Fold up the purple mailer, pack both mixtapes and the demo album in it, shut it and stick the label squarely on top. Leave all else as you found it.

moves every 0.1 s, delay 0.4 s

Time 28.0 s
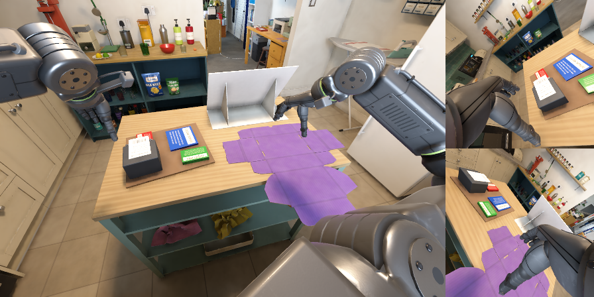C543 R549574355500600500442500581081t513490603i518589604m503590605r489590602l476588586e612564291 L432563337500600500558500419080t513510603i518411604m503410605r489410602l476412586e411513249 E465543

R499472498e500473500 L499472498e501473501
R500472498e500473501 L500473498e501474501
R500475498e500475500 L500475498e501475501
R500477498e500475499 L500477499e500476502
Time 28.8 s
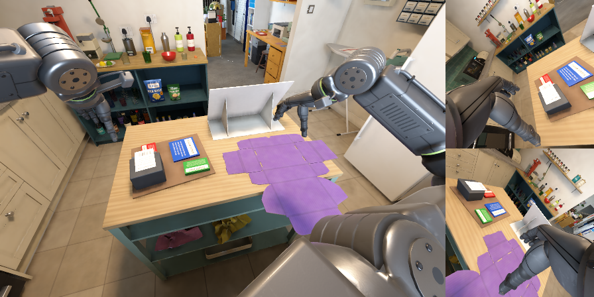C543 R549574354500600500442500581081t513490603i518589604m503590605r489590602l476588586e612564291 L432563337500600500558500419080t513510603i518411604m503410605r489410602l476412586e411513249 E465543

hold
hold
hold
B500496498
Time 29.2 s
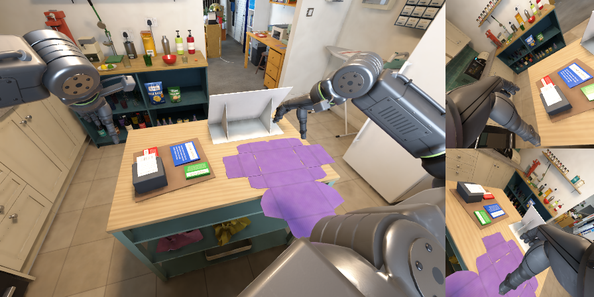C543 R549576355500600500442500581081t513490603i518589604m503590605r489590602l476588586e612565291 L432565337500600500559500419080t513510603i518411604m503410605r489410602l476412586e411514250 E465543

B500489494
B500480488
B500472483
R504501501 B500464478
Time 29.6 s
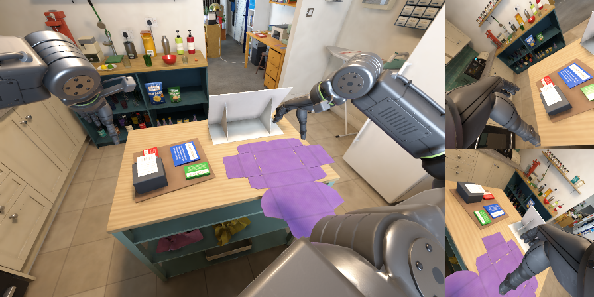C543 R549576355500600500442500581081t513490603i518589604m503590605r489590602l476588586e612565290 L432566337500600500558500419080t513510603i518411604m503410605r489410602l476412586e411514250 E465543

B499457474
B499451471
B499446468
B499443465
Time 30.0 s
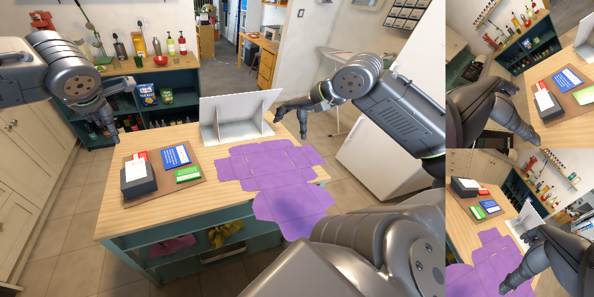C543 R550575355500600500442500581081t513490603i518589604m503590605r489590602l476588586e614565291 L432566338500600500558500419080t513510603i518411604m503410605r489410602l476412586e413514251 E465543

B499440463
B499439463
B499438463
B498439464
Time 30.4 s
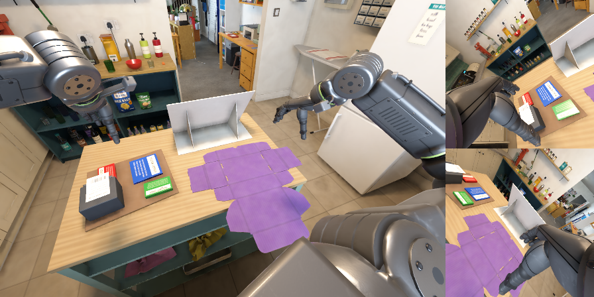C543 R549576355500600500442500581081t513490603i518589604m503590605r489590602l476588586e610565290 L432566337500600500558500419080t513510603i518411604m503410605r489410602l476412586e409514247 E465543

B499442465
B499446468
B499451471
B499457474
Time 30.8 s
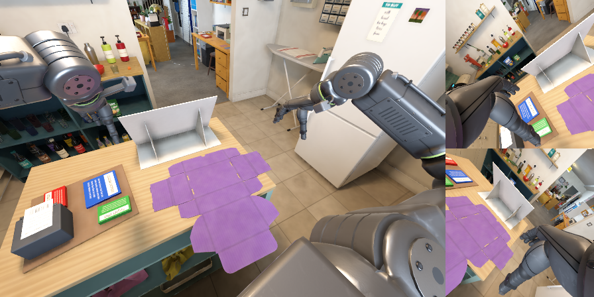C543 R549576354500600500442500581081t513490603i518589604m503590605r489590602l476588586e609565289 L432566337500600500558500419080t513510603i518411604m503410605r489410602l476412586e408514246 E465543

B500464478
B500472483
L498499497 B500480488
B500489493
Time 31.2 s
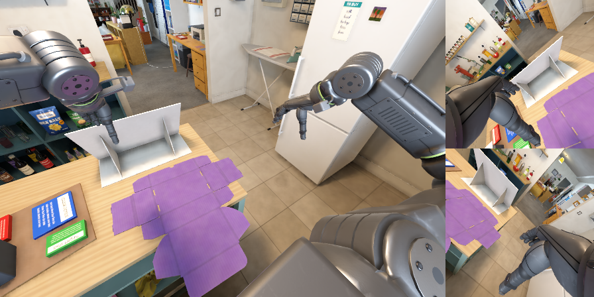C543 R549576354500600500442500581081t513490603i518589604m503590605r489590602l476588586e609565289 L431566337500600500558500419080t513510603i518411604m503410605r489410602l476412586e408514247 E465543

hold
hold
hold
hold
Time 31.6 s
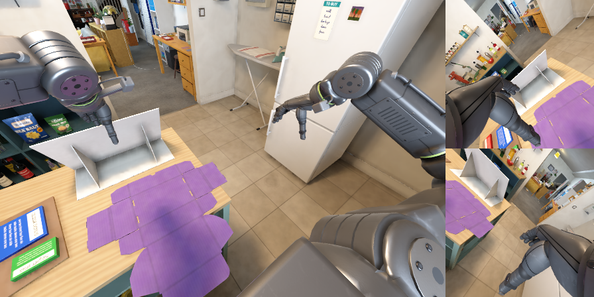C543 R548576354500600500442500581081t513490603i518589604m503590605r489590602l476588586e611565290 L431565337500600500558500419080t513510603i518411604m503410605r489410602l476412586e409514248 E465543

hold
E501500
E516502
E545505
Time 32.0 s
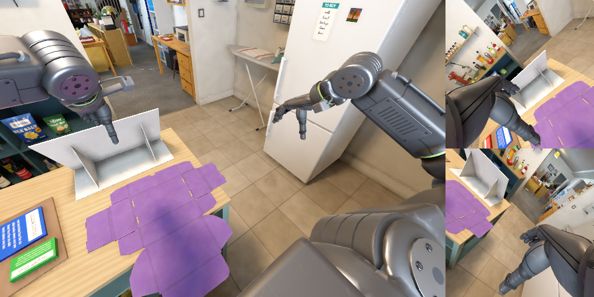C543 R549576354500600500442500581081t513490603i518589604m503590605r489590602l476588586e613565291 L431565337500600500558500419080t513510603i518411604m503410605r489410602l476412586e412514250 E465543

E579509
E605512
E613514
E599512
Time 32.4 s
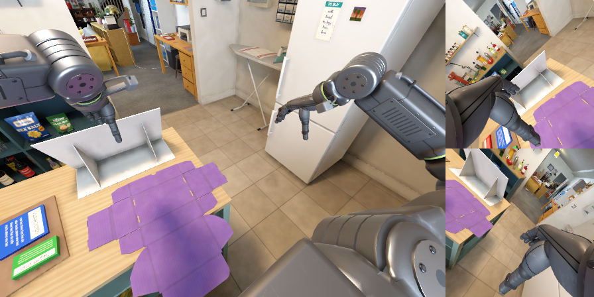C543 R553576353500600500444500583081t513490603i518589604m503590605r489590602l476588586e614565287 L435565339500600500556500417080t513510603i518411604m503410605r489410602l476412586e412514252 E466543

E568508
hold
hold
hold
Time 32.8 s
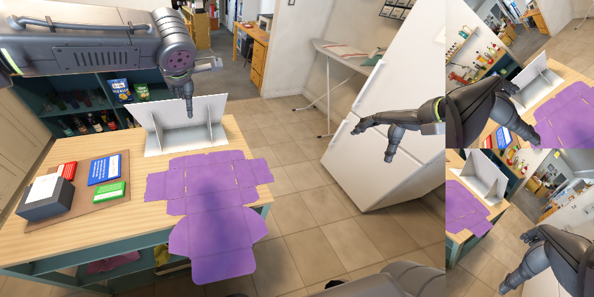C546 R598575323500600500482500598081t513490603i518589604m503590605r489590602l476588586e628564238 L484564357500600500518500402080t513510603i518411604m503410605r489410602l476412586e429513287 E490546

hold
hold
hold
hold
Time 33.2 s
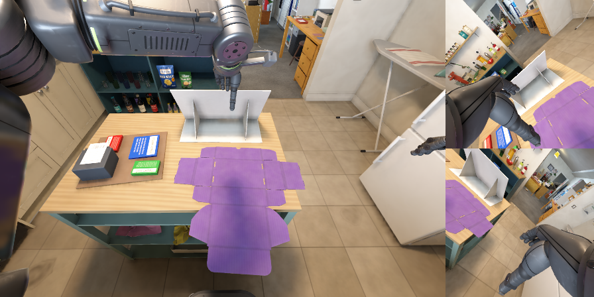C547 R613574305500600500499500600081t513490603i518589604m503590605r489590602l476588586e628564216 L507564359500600500501500400080t513510603i518411604m503410605r489410602l476412586e440512299 E500547

R499500499
R500503501501501500500
R501508505502502501500e499505501
R503514509503503502500e499510501
R504520513504503503500e498515504
R505527516504504503500e498518504
R504533520505504504500e497521505
R501540524506504504500e496524508
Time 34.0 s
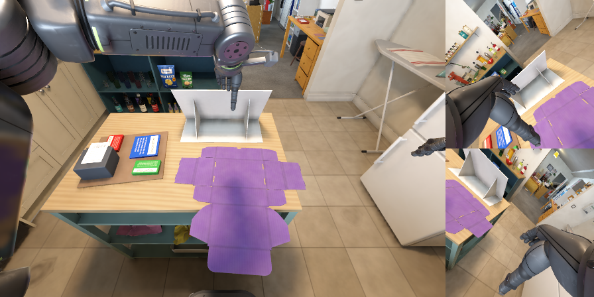C547 R613575305500600500500500600081t513490603i518589604m503590605r489590602l476588586e627564216 L507564359500600500501500400080t513510603i518411604m503410605r489410602l476412586e440512299 E500547

R497545528507503504500e494529510
R491550531508502503500e493532513
R484554534509500502500e491533516
R475556536509498501500e491533518
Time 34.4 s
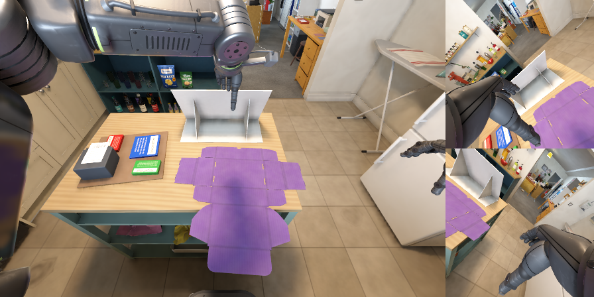C547 R615584311496600505505496600081t513490603i518589604m503590605r489590602l476588586e627569217 L507564359500600500501500400080t513510603i518411604m503410605r489410602l476412586e440512299 E500547

R466555536510495501500e489532522
R456553536510493500500e488532526
R448550534511490499500e488529527
R441545531511488498500e487527528
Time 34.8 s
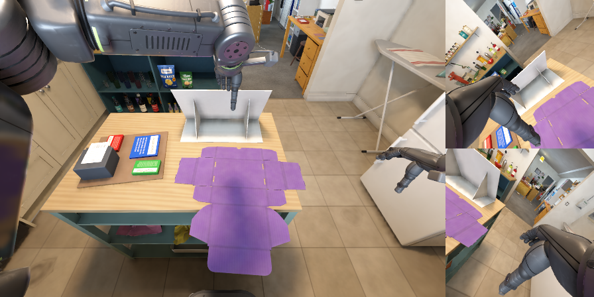C547 R614598320492599511508489599081t513490603i518589604m503590605r489590602l476588586e625579221 L507564359500600500501500400080t513510603i518411604m503410605r489410602l476412586e440512299 E500547

R437540527511485498500e488523528
R435534523511484498500e488519528
R436529518510483498500e489515528
R439524513509484498500e490512525
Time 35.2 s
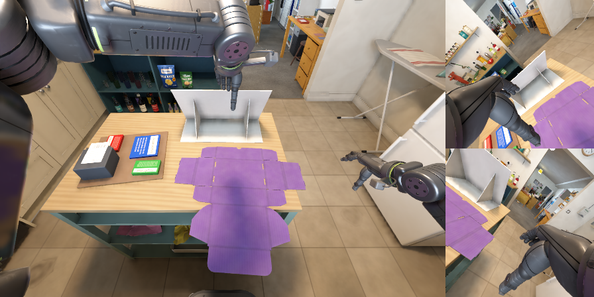C547 R601618334490597521501479598081t513490603i518589604m503590605r489590602l476588586e621589229 L507564359500600500501500400080t513510603i518411604m503410605r489410602l476412586e440512299 E500547

R445519508508485498500e491509523
R453514504507487498500e493506519
R463510501506489499500e495504515
R474507500504492499500e497502511
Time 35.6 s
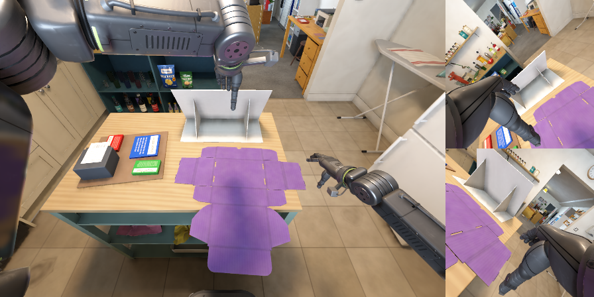C547 R583630342489595530486469594081t513490603i518589604m503590605r489590602l476588586e617596238 L507564359500600500501500400080t513510603i518411604m503410605r489410602l476412586e440512299 E500547

hold
R493501499
hold
hold
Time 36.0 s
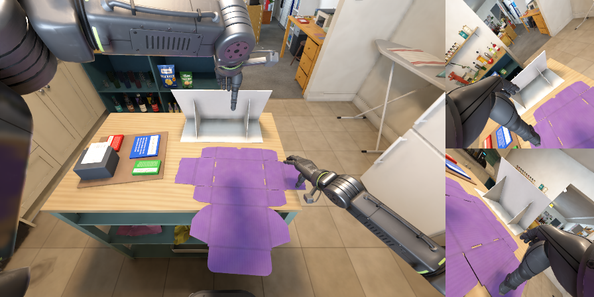C547 R565636345486592536470462587081t513490603i518589604m503590605r489590602l476588586e615598245 L507564358500600500501500400080t513510603i518411604m503410605r489410602l476412586e440512299 E500547

hold
hold
hold
R499498499
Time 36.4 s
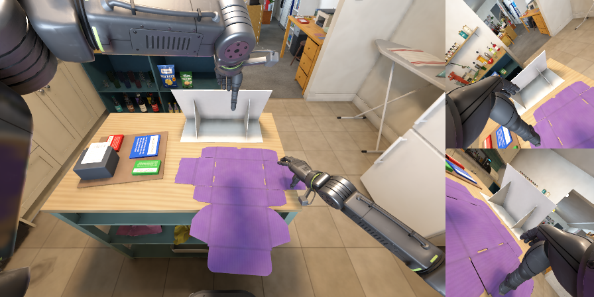C547 R560638346485592537465460585081t513490603i518589604m503590605r489590602l476588586e614599246 L507564358500600500501500400080t513510603i518411604m503410605r489410602l476412586e440512299 E500547

R498498498
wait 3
R499499499
L500501499500501499500
L505505499500504499500
L512511499500508497500e498518510
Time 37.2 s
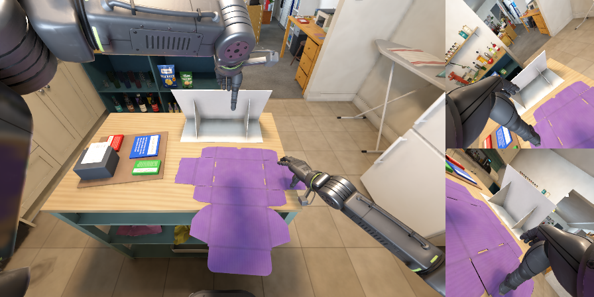C547 R560637345485592537465460585081t513490603i518589604m503590605r489590602l476588586e614599246 L507564358500600500501500400080t513510603i518411604m503410605r489410602l476412586e440512299 E500547

L519517498500513495500e497529515
L525523499500518492500e494541519
L530527499501521490500e493550520
L532529500503523487500e491560520
L531529501505523484500e490570518
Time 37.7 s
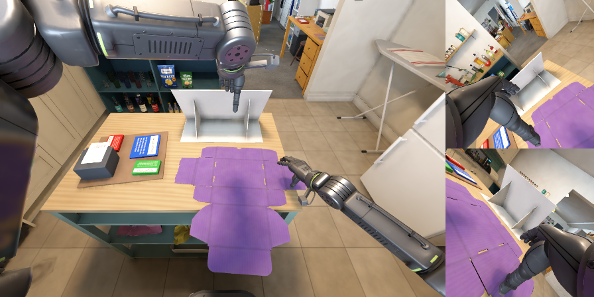C547 R560637345485592537465460585081t513490603i518589604m503590605r489590602l476588586e614599246 L509565359501600500497500400080t513510603i518411604m503410605r489410602l476412586e440514300 E500547

L527528504507522481500e487581513
Re500499501 L519528509510519480500e487587506
L507528516513515479500e484592497
L492531522516509481500e485594488
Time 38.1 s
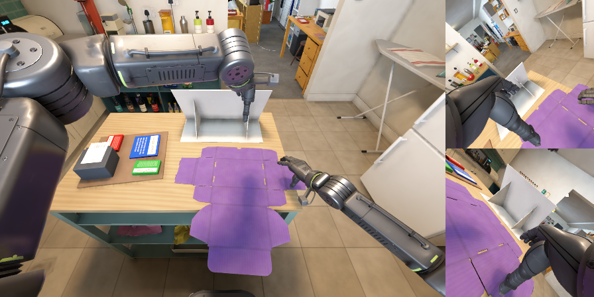C547 R560637345485592537465460585081t513490603i518589604m503590605r489590602l476588586e614599246 L519574359510599499475502403080t513510603i518411604m503410605r489410602l476412586e438528306 E500547

L476536527518503483500e483594478
L461542529519497487500e484591468
L447549529519493492500e484585460
L436555526519489497500e485577454
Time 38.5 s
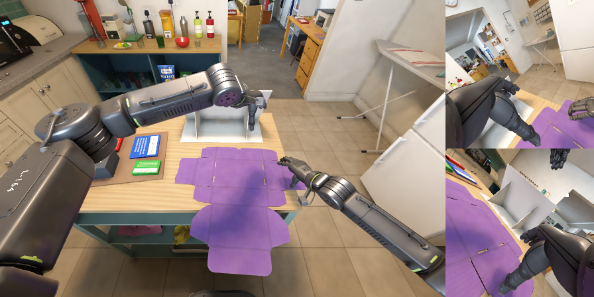C547 R560638345485592537465460585081t513490603i518589604m503590605r489590602l476588586e614599246 L528584362534594505454521414080t513510603i518411604m503410605r489410602l476412586e434555309 E500547

L428560521517487502500e485568450
L424561513515486506500e487558448
L425559506513486509500e488548450
L430554500511487511500e490538454
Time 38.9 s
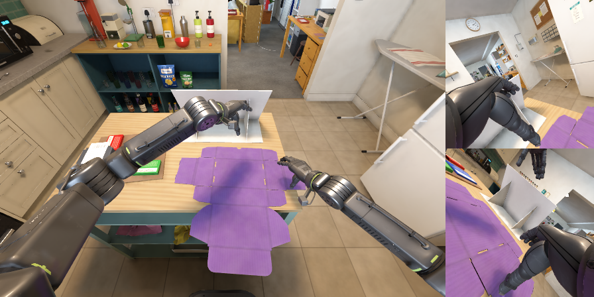C547 R560637345485592537465460585081t513490603i518589604m503590605r489590602l476588586e614598246 L516597373546585524460544420080t513510603i518411604m503410605r489410602l476412586e429585301 E500547

L439547497508489511500e492529461
L451537495506491510500e495520469
L466525495504494507500e497513478
L481514496502496505500
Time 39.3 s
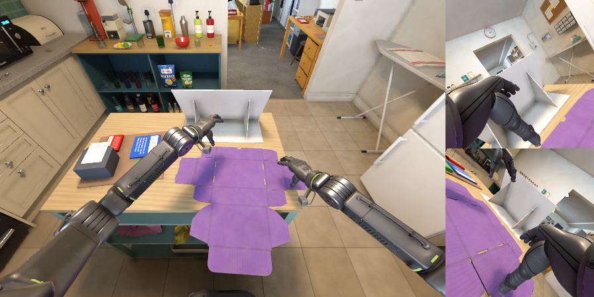C547 R560637345485592537465460585081t513490603i518589604m503590605r489590602l476588586e615598246 L492616378536582545469555423080t513510603i518411604m503410605r489410602l476412586e424605284 E500547

hold
hold
hold
hold
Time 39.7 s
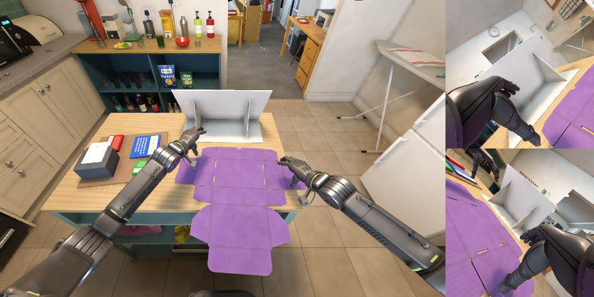C547 R560637345485592537465460585081t513490603i518589604m503590605r489590602l476588586e615599246 L476628377523582553470557424080t513510603i518411604m503410605r489410602l476412586e421613273 E500547

hold
hold
L499499498
L499498498
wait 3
R500501499 L499502502
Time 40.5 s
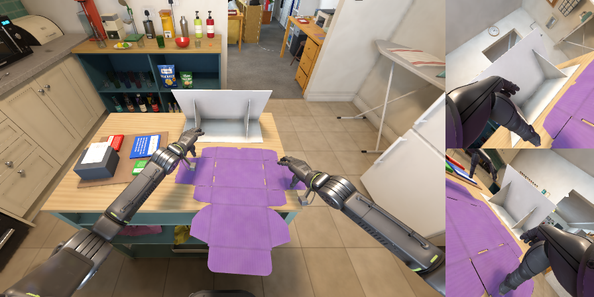C547 R560637345485592537465460585081t513490603i518589604m503590605r489590602l476588586e614599246 L475629377521582553470557424080t513510603i518411604m503410605r489410602l476412586e421614271 E500547

R500503499 L499506506
R500508499 L500514514
R499513500501499500500 L500522521
R500516500 L500527526
R500518500 L499528528
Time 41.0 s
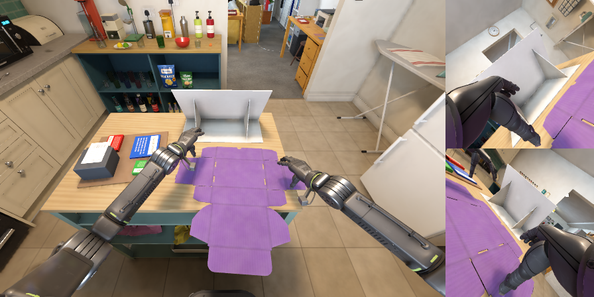C547 R560637345485592537465460585081t513490603i518589604m503590605r489590602l476588586e614599246 L475629377521582553470557423080t513510603i518411604m503410605r489410602l476412586e421614271 E500547

R500518500 L500528528501500499500
R500518500 L499528526
R500518500 L499525519
R499517500 L499521510500500500500
